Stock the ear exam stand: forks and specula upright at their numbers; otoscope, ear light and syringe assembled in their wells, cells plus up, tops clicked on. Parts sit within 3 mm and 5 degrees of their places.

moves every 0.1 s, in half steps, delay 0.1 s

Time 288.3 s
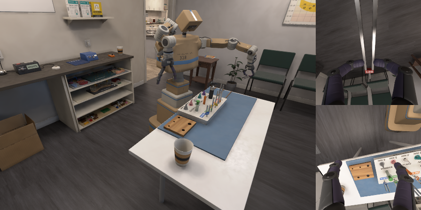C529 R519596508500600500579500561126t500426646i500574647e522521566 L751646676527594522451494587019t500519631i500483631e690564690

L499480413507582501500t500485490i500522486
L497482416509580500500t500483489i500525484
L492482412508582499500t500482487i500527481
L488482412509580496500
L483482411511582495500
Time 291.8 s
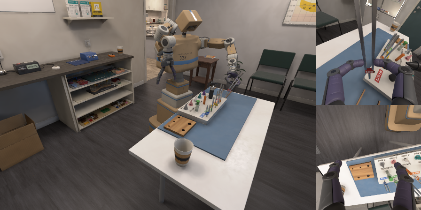C529 R519596507500600500579500561126t500426646i500574647e522522566 L642617541474542413404478519019t500519631i500483631e668562653

L432508488473536468500
L458508494481524480500
L480504500490512491500t500483489i500525483
Lt500487492i500520488
Lt500491494i500515492
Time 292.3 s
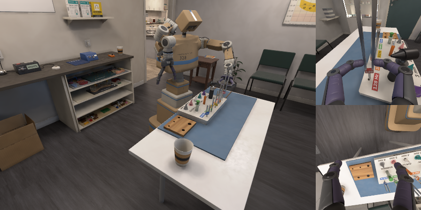C529 R519596507500600500579500561126t500426646i500574647e522522566 L631619539463535414408499539019t500519631i500483631e664567649

Li500514493
Lt500491495
hold
hold
hold
hold
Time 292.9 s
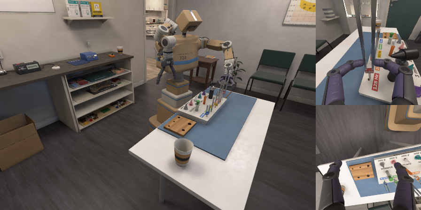C529 R519596507500600500579500561126t500426646i500574647e522522566 L631619539463535414408499539019t500519630i500483632e664567649

L502496506
L505496507
hold
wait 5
L501498502499498498500
L501502502499494498500
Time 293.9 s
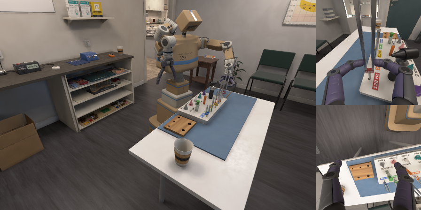C529 R519596507500600500579500561126t500426646i500574647e522522566 L632619539464535414408499538019t500519630i500483632e664567649

L499504503497492499500
L499506503497492499500
L499506503
L499508503
L499508503
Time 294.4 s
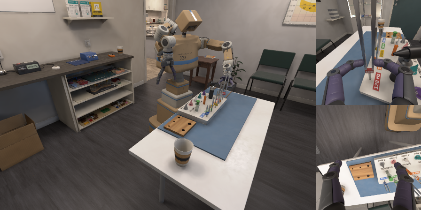C529 R519596507500600500579500561126t500426646i500574647e522522566 L632621538469534411406500534019t500519630i500483632e664568649

L499508503
L502508504t500492495i500515491
L502508504
L502508504
L500508504
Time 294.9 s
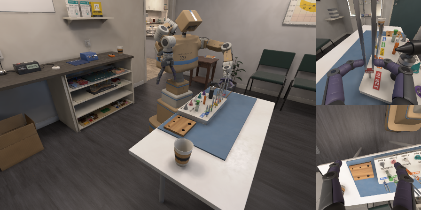C529 R519596507500600500579500561126t500426646i500574647e522522566 L632624538468534412406500534020t500519630i500483631e663570648

L500508504
L500508504
L499508503
L499508503
L502508504
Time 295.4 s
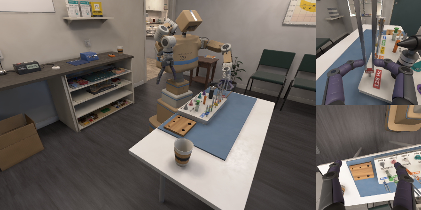C529 R519596507500600500579500561126t500426646i500574647e522522566 L632628538468534411406500534020t500519630i500483631e662573648

L502506504
L500504504
Lt500490495i500517490
Li500516491
Lt500491496i500514492
Lt500490495i500517490
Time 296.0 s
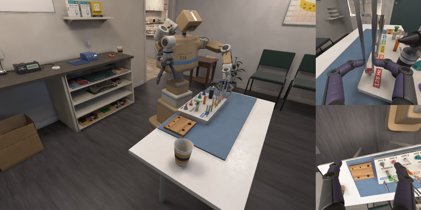C529 R519596507500600500579500561126t500426646i500574647e522522566 L632629539468534411406500534020t500520630i500483631e662574648

Lt500495497i500509495
Lt500500499i500501500
Lt500502500i500498500
Lt500504500i500495500
Lt500506500i500491500
Lt500504500i500493500
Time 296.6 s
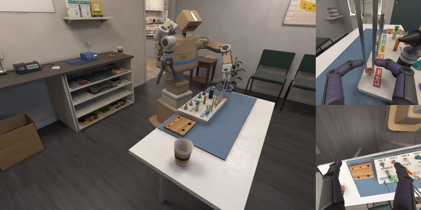C529 R519596507500600500579500561126t500426646i500574647e522522566 L632629539469534411406500534028t500524630i500479631e662574648

hold
hold
Li500500499
hold
hold
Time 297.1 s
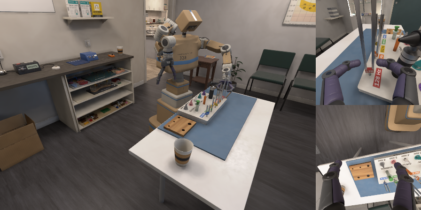C529 R519596507500600500579500561126t500426646i500574647e522522566 L632629539469534411406500534034t500526630i500475631e662574648

hold
hold
L504494514
L508492525
L517488545503498501500
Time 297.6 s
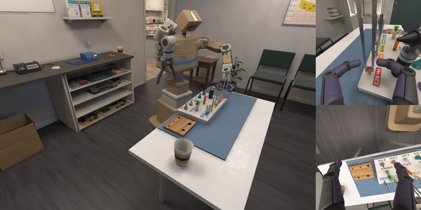C529 R519596507500600500579500561126t500426646i500574647e522522566 L633629541469534411406500534033t500526630i500476630e664573649

L524482561505496502500t500506500i500494500
L533476575514492503500t500509506i500482515
L538474584522488506500t500513513
L543472588529484507500t500512513
L546470591534480507500i500497503e536428563
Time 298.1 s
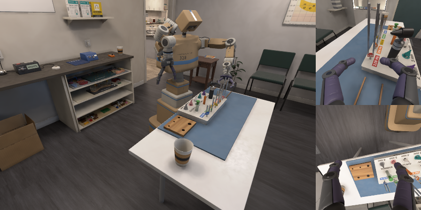C529 R519596507500600500579500561126t500426646i500574647e522522566 L641624560475546415403493524065t500540642i500458645e676558662

L547470593535478506500e534440568
L548470595535476506500e527448567
L549474594533474505500t500501500e518450562
L549476594533472505500t500501500e511454556
L549478594532470504500e507460551
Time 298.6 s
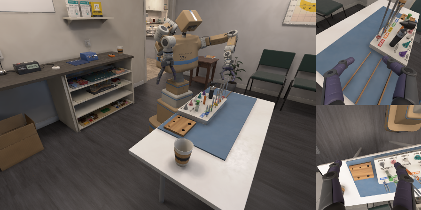C529 R519596507500600500579500561126t500426646i500574647e522522566 L654618584489568427401483499069t500543645i500457645e683543680

L550482596533468501500e500456546
L549484594530466500500e492454538
L549486594528466499500
L550490596527464497500e498476536
L550494596527464497500
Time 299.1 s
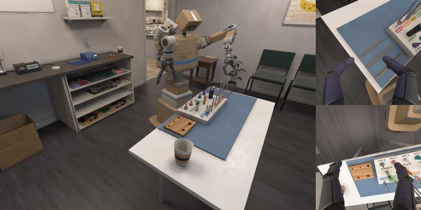C529 R519596507500600500579500561126t500426646i500574647e522522566 L667615608508584446406487467070t500543645i500457645e683534692

L551496598526462495500
L549496594521464493500
L549496592517468493500
L544498586513476494500e511512541
L534500568509486496500
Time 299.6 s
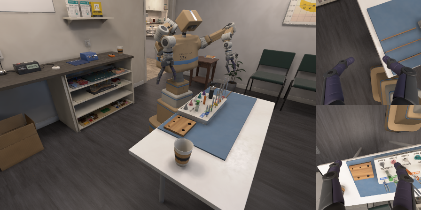C529 R519596507500600500579500561126t500426646i500574647e522522566 L680615633524590464419498441070t500543645i500457645e684532703

L524500544506494498500
L512498523
hold
L499498503
hold
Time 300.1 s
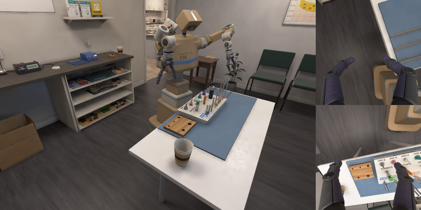C529 R519596507500600500579500561126t500426646i500574647e522522566 L683615638526591467421500439070t500543645i500457645e685534708

hold
hold
hold
L498498501
hold
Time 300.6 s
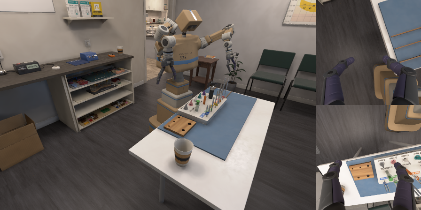C529 R519596508500600500579500561126t500426646i500574647e522522566 L683615638526591467421501439070t500543645i500457645e685534708

hold
hold
hold
hold
hold
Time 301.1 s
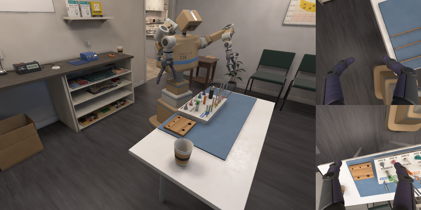C529 R519596507500600500579500561126t500426646i500574647e522522566 L683615638526591467421501439070t500543645i500457645e685534707

done
